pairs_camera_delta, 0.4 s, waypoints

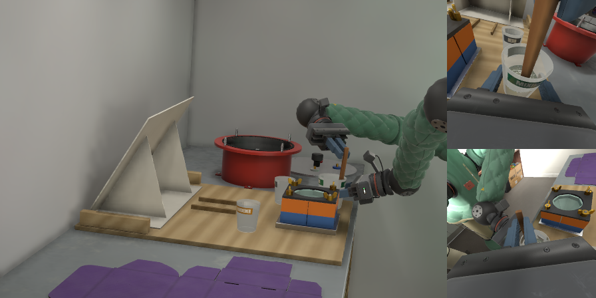R 326 13 2035, 33 57 -76, -92 2 -38, 11. L 294 122 2062, -91 19 36, 33 -17 93, 67. Base. Camera 576, 7 -98 -21

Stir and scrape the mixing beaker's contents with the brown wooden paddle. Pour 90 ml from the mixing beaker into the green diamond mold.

R: position x=-53 y=-8 z=+25 rotation rx=-0.2 ry=+0.1 rz=-0.1 grip=-11 | L: position x=+0 y=+0 z=+1 rotation rx=+0.1 ry=+0.1 rz=-0.1 grip=-3 | base forward=+0 left=+0 turn_left=-0.1
